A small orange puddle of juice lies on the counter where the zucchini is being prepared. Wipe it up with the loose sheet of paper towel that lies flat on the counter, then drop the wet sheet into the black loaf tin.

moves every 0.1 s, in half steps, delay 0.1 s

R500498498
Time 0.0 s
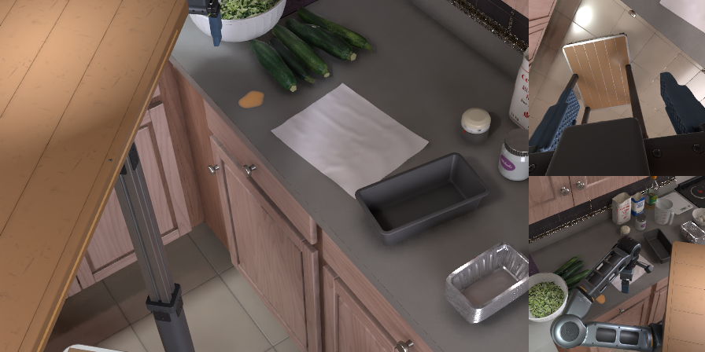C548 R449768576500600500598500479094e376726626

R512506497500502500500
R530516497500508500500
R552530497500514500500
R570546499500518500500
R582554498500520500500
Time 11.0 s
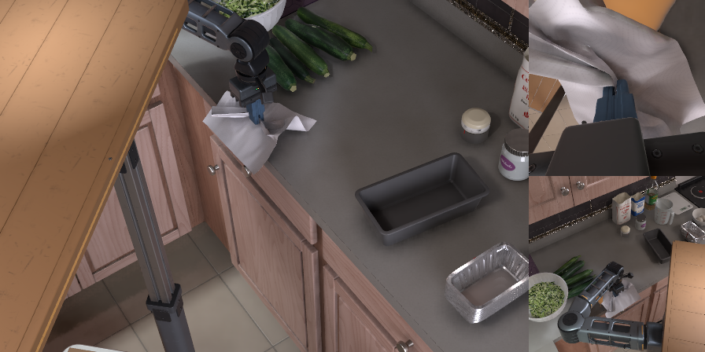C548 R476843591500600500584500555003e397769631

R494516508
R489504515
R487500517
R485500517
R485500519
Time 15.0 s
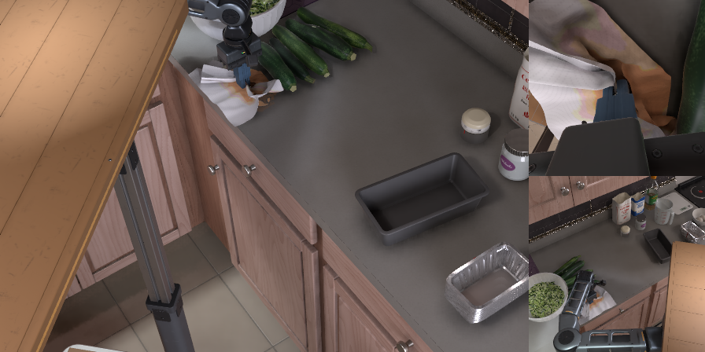C548 R468845626500600500584500555003e380767632

R524502497
R524502493
R523502489
R521502485
R519502483
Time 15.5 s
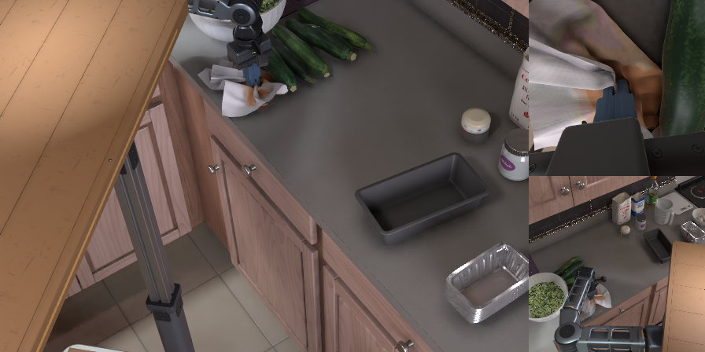C548 R474845625500600500584500555003e386768632

R517502479
R517502477
R515502475
R513502475
R513502475
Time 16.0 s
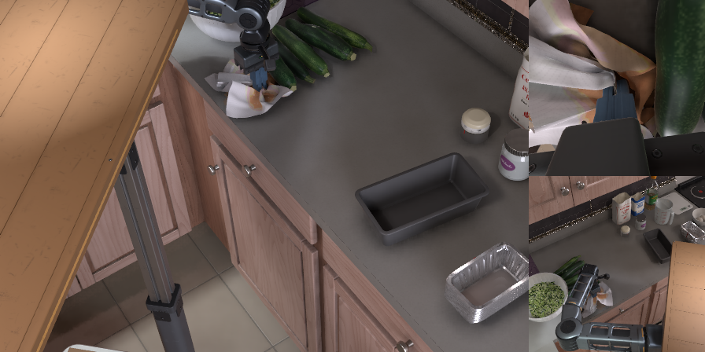C548 R477845621500600501584500555003e390768631

R515500475
R515500475
R513502475
R513502475
R513500473
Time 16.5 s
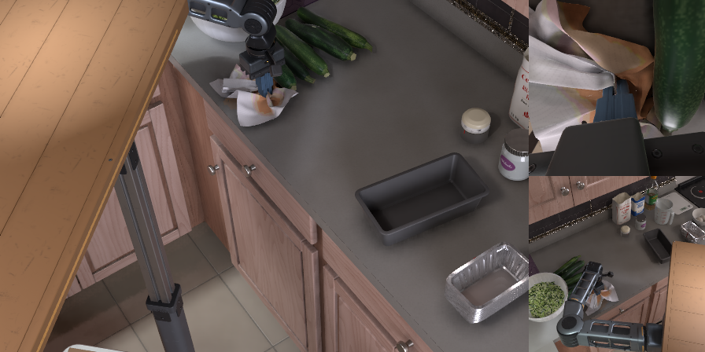C548 R481845616500600501584500555003e394768631

R513500475
R513502475
R513502475
R513500475
R513500477
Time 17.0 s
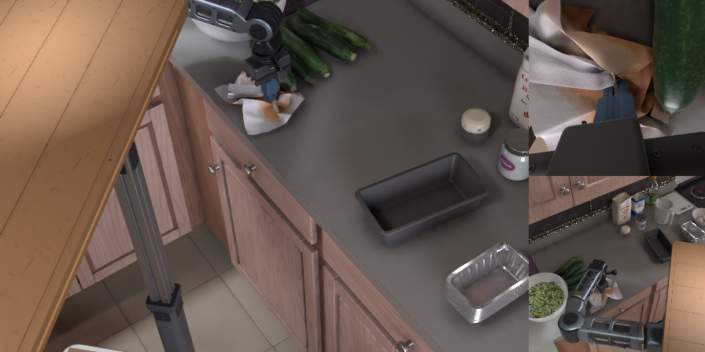C548 R484845610500600500584500555003e398769630

R513502477
R513502477
R507500484
hold
hold
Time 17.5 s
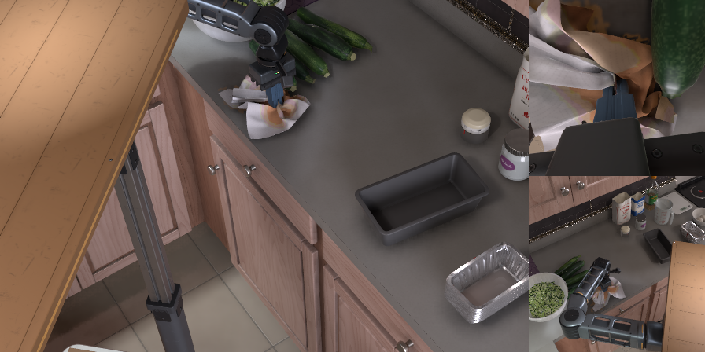C548 R487845607500600500584500555003e401769630

R490502492
R480500491e480508503
R474500493e476510503
R474502495
R472502497
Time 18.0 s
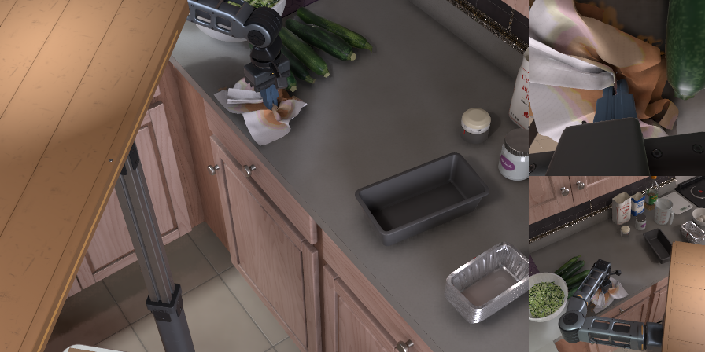C548 R482845606501600500584499555003e397770631

R472500499
R472500503
R474502505
R476500509
R477500513
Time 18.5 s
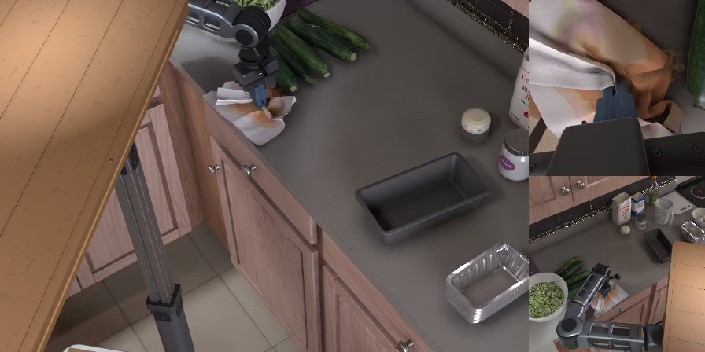C548 R476845608501600500584499555003e390769631

R479502515
R481502517
R481500519
R481500519
R481502519
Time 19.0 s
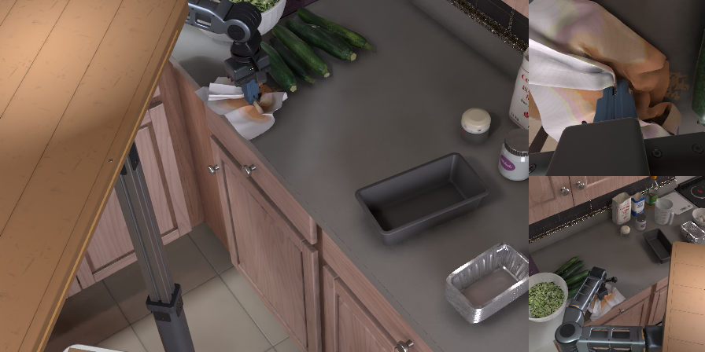C548 R471845612501600500584500555003e385768632

R481502519
R483500519
R483502519
R481502519
R481500519
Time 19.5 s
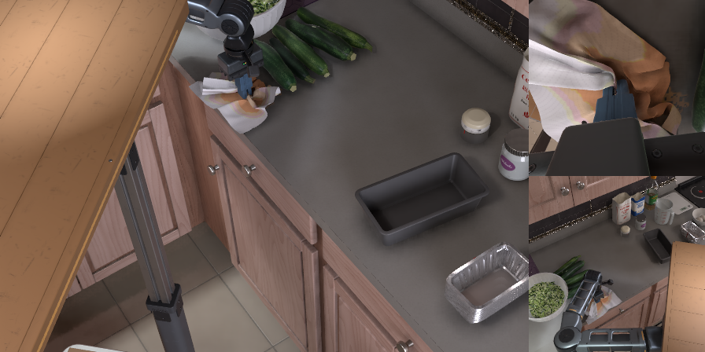C548 R467845618501600500584500555003e379768632

R483502519
R483502519
R481502521
R483502521
R485502523
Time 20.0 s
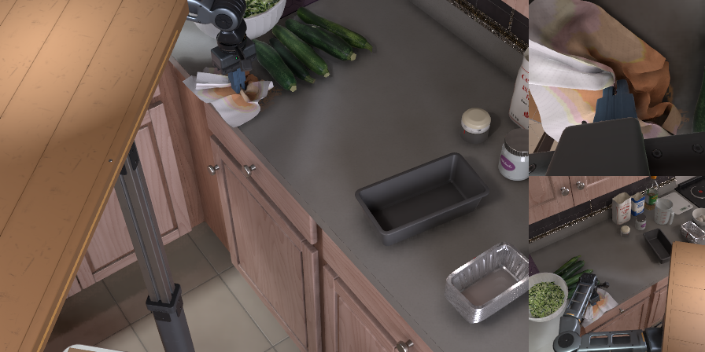C548 R463845623501600500584500555003e375767631

R489502523
R501502520
R511502515
R518502509
R524502501
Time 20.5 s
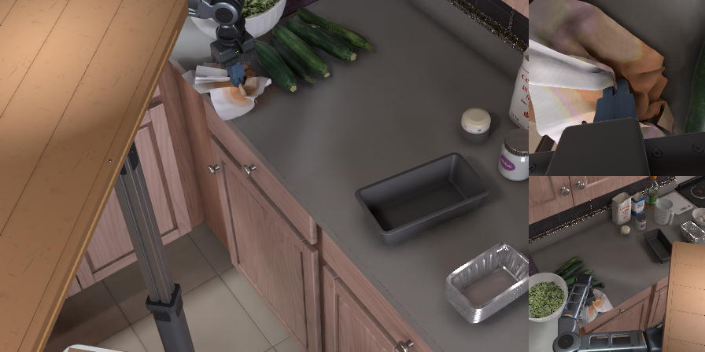C548 R464845628500600500584500555003e376767632

R526502493
R523502485
R521502481
R519502477
R517502475
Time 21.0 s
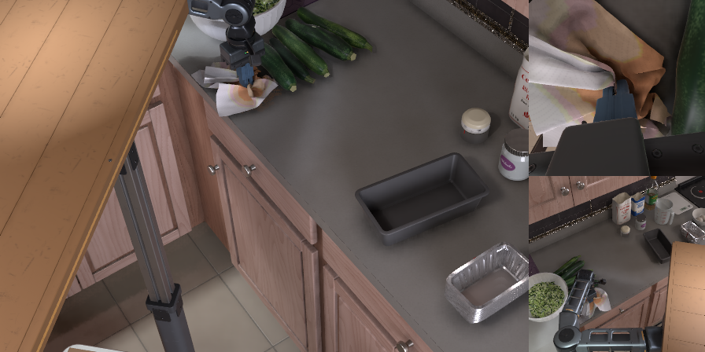C548 R470845625500600500584500555003e382767632

R515500475
R515500473
R515502473
R515502473
R515500475
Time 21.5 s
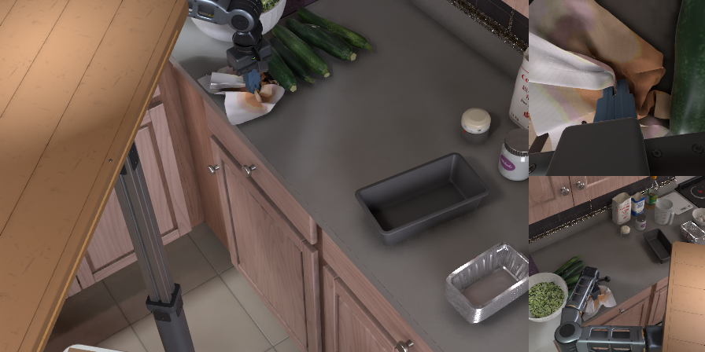C548 R473845620500600501584500555003e386767632

R515500473
R515502473
R513502475
R513500475
R515500473
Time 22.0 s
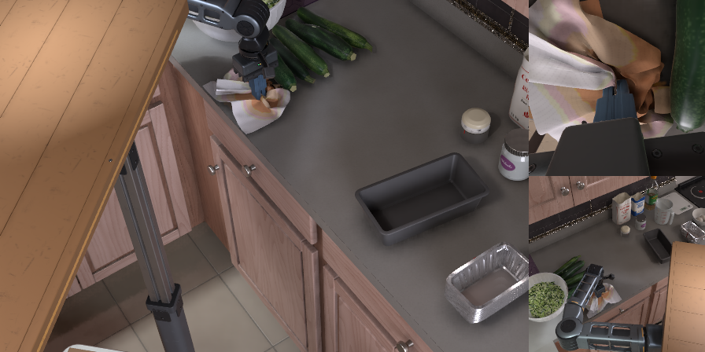C548 R477845614500600500584500555003e391768631

R515502473
R515502473
R515500473
R515500473
R513502475
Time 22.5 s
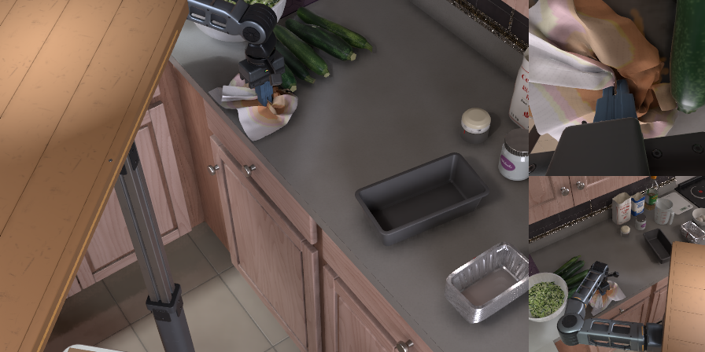C548 R481845608500600500584500555003e396768631

R513500473e520514495
R515500473
R515502473
R513500475
R515500473
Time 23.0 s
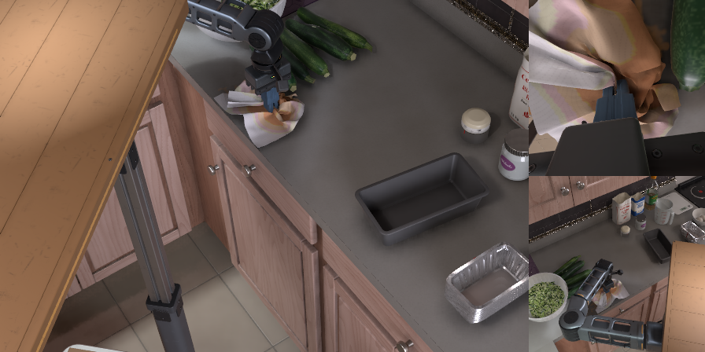C548 R485845603500600500584500555003e400770630

R515500475
R513500475
R513500475
R513500473
R513500475
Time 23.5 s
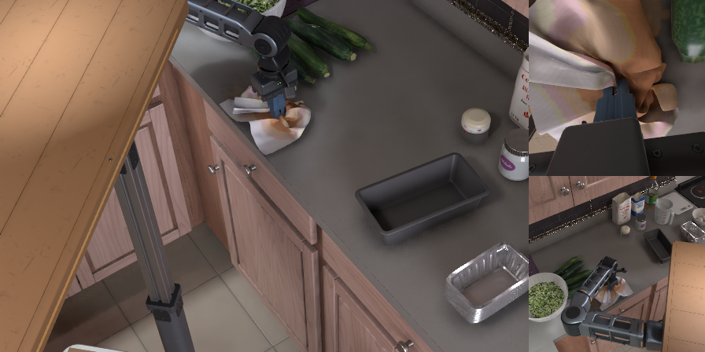C548 R488845597500600500584500555003e405770629

R513498475
R513490477
R513466481
R513442487
R515426489
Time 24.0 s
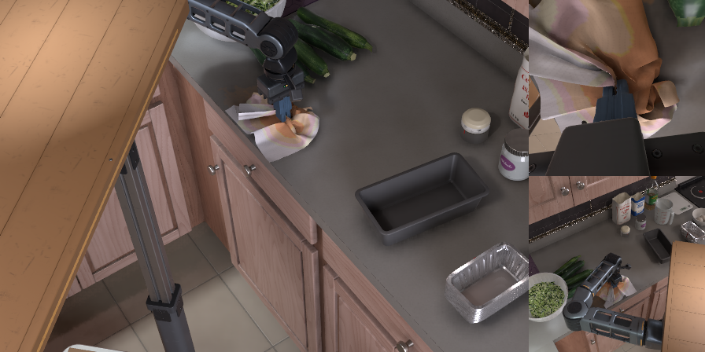C548 R492839592500600500584500555003e410767628

R519424489500502500500
R526434491500512500500
R528446493500524500500
R532452492500532500500
R536454492500536500500
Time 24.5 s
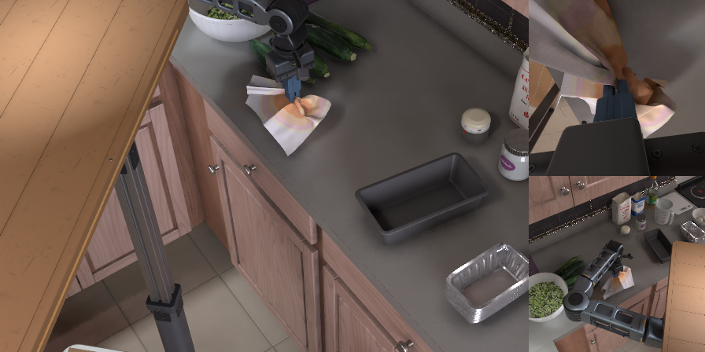C548 R499822590500600500591500541003e417757626

R540454492500538500500
R542454492500538500500
R540456492500536500500
R538458492500534500500
R532464492500528500500
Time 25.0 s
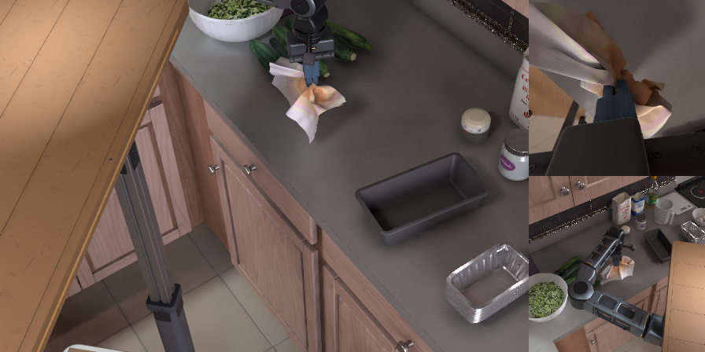C548 R510811589500600499600500507003e426752622

R522474495502520500500
R510484498
R502494498500502498500
hold
hold
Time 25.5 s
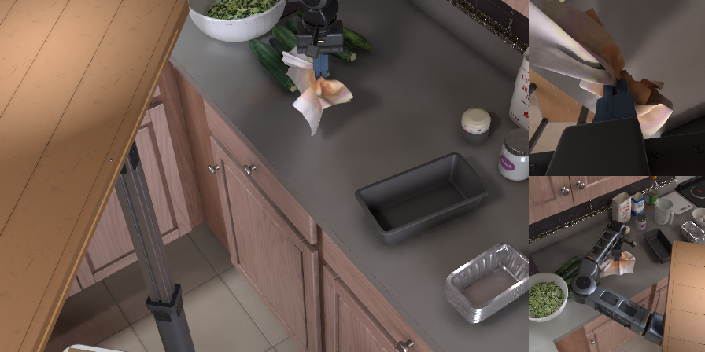C548 R513808588500600500600500498003e429750620

hold
R498496498
hold
hold
hold
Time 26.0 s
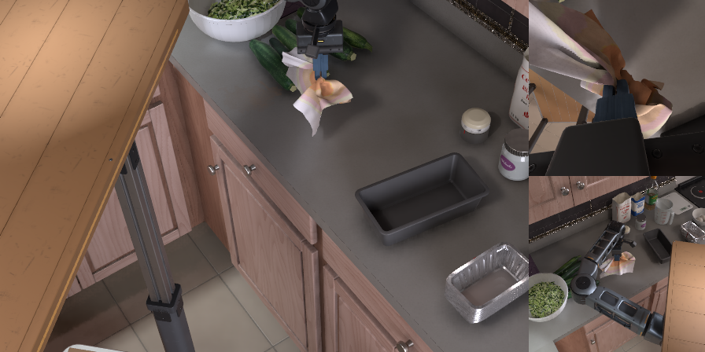C548 R513808588500600500600500498003e429750620

hold
hold
hold
hold
hold
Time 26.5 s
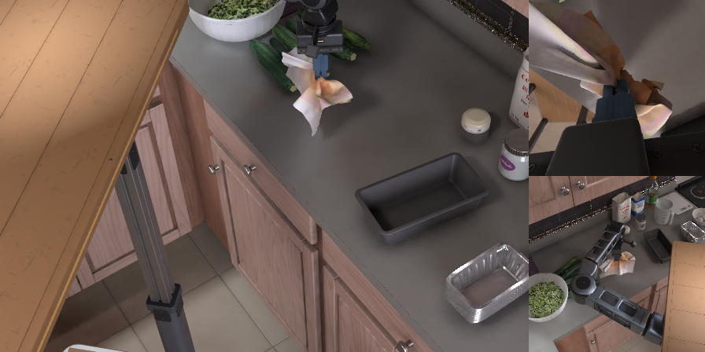C548 R513808588500600500600500498003e429750620

hold
hold
hold
R482502501500492500500
R460508506500484500500
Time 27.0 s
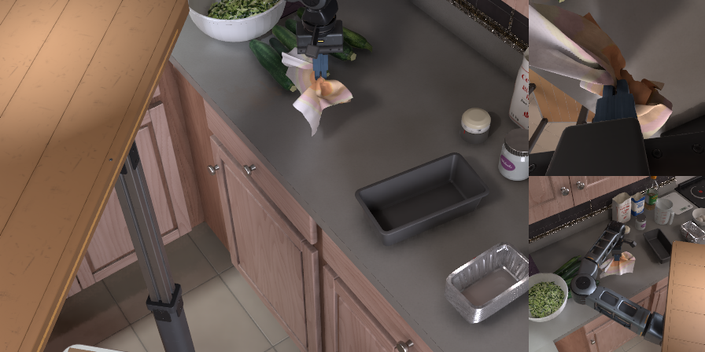C548 R512808588500600500600500501003e428750621

R441514513500474500500
R427518516500466500500e433518529
R421520516500464500500e429516527
R421520516500464502500
R423522516500462502500
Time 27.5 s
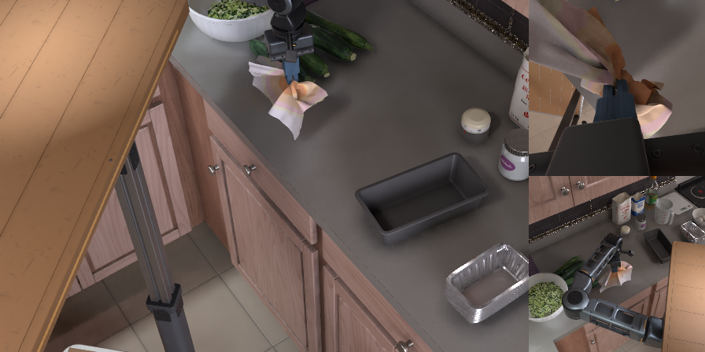C548 R493814593500600500595500530003e410753628

R425526514500464500500
R434532511500468500500
R448540509500472500500
R466556506500484502500
R480568503
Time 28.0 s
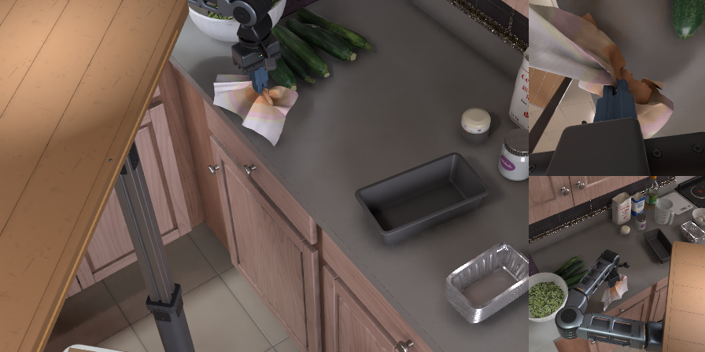C548 R478825596500600500584500555003e395758631

R492572500
R498566498
R500552498
R498538498
R496528502
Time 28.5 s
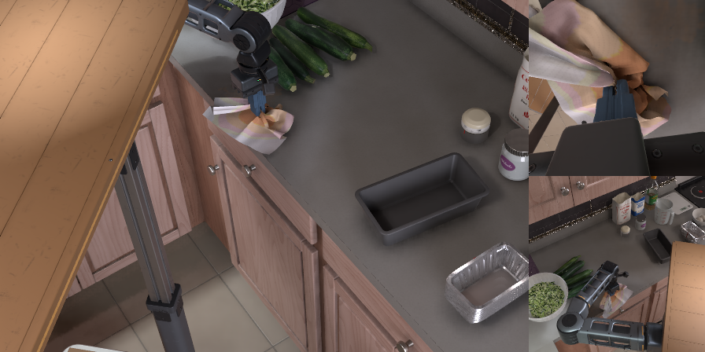C548 R476842597500600500584500555003e395768631

R494522506
R491510514
R485502521e476512501
R483502523e470508503
R483502523
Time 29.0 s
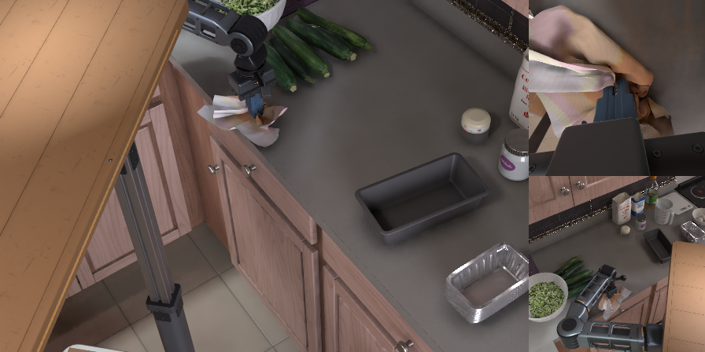C548 R474845601500600500584500555003e391770631

R481502525
R481502525
R483502525
R483502525
R481502525
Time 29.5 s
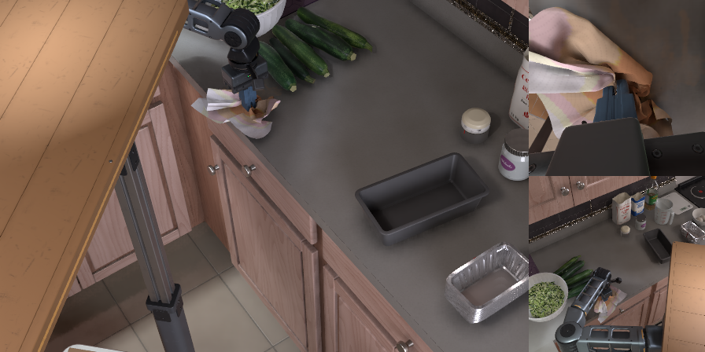C548 R470845607500600500584500555003e385769632

R481502523500500500500
R483502523
R483502523
R481502523
R483502523
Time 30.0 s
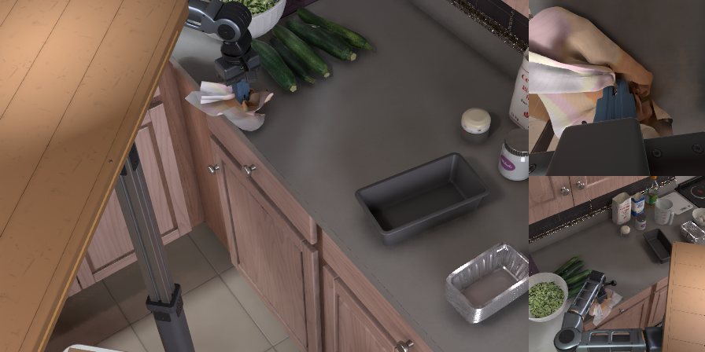C548 R466845613500600500584500554003e379768632

R483502525
R485502527
R489502527
R497502526
R507502526
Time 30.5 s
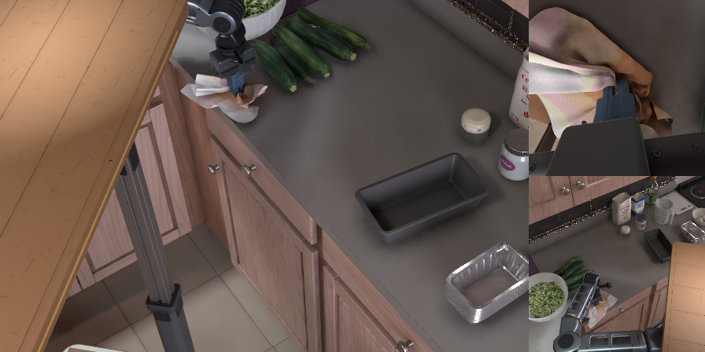C548 R463845620500600499584500554003e375768631

R515502523
R521502517
R525502511
R528502507
R530502503
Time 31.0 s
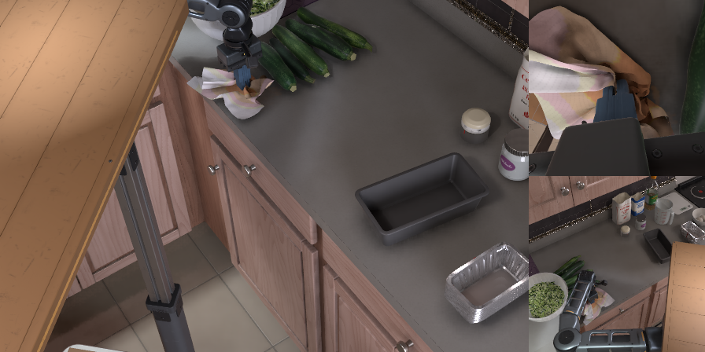C548 R468845625500600500584501555003e381768632

R530502499
R530502493
R527502487
R525502481
R523502477
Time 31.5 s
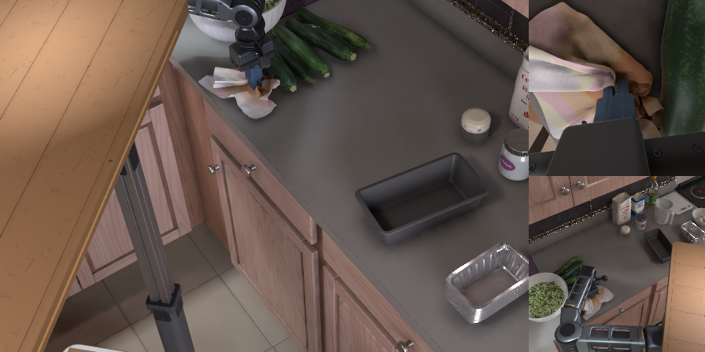C548 R475845623499600500584500555003e388768632

R521502473
R517502471
R517502469
R517502469
R517502469
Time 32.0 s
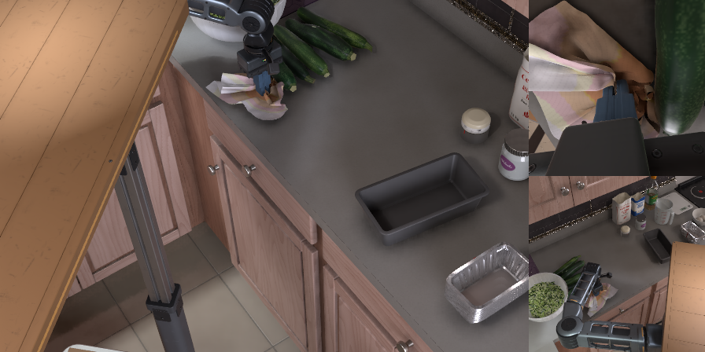C548 R480845617500600500584500555003e393768631

R517502469
R517502471
R517502471
R517502469
R517502469
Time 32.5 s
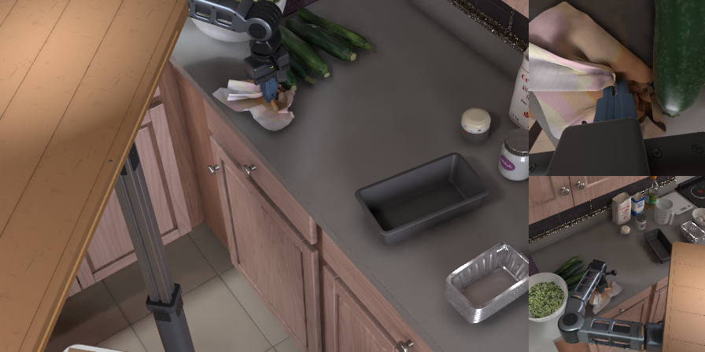C548 R484845611500600500584500555003e398769631

R515502471
R515502471
R517502471
R517502471
R517502469
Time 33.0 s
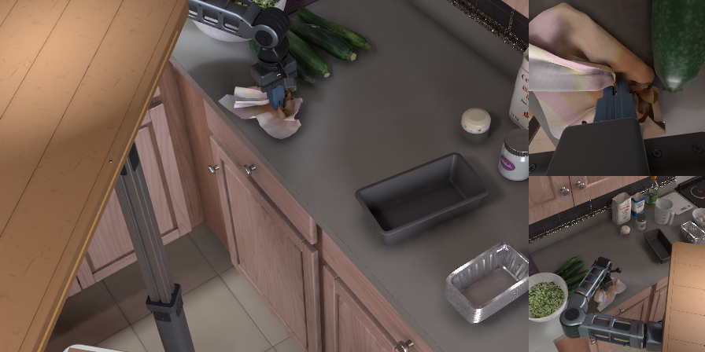C548 R488845604500600500584500555003e403769630

R515502469
R515502471
R515502471
R515502473
R509502482
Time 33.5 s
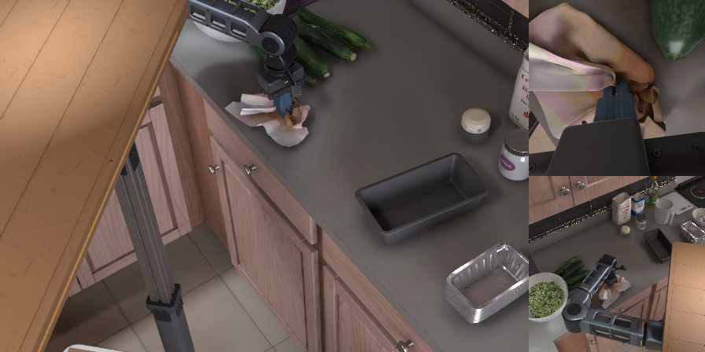C548 R492845598500600500584500555003e409770628

hold
hold
hold
R504480492e500498500
R508456490e504486500
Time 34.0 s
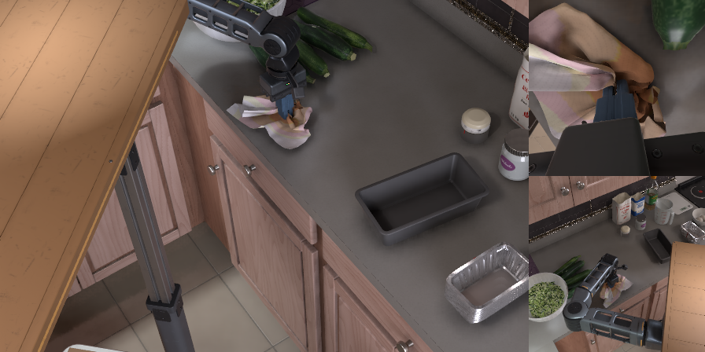C548 R493844597500600500584500555003e409769628

R511436487
R515428483
R519430479500506500500
R521436475500512500500
R525444473500522500500
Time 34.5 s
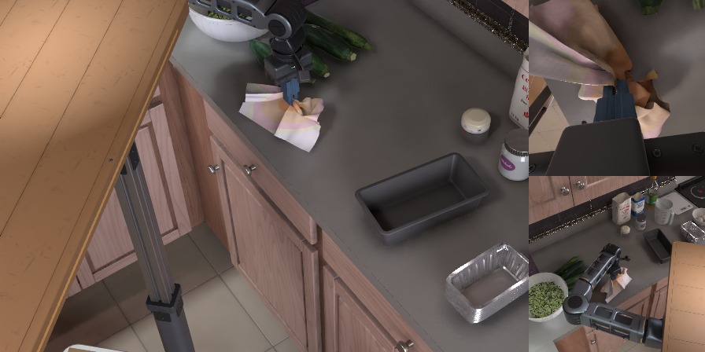C548 R497827592500600500586500551003e414760627

R528448469500532500500
R530452464500536500500
R532454460500534500500
R532456460500534500500
R532456460500536500500
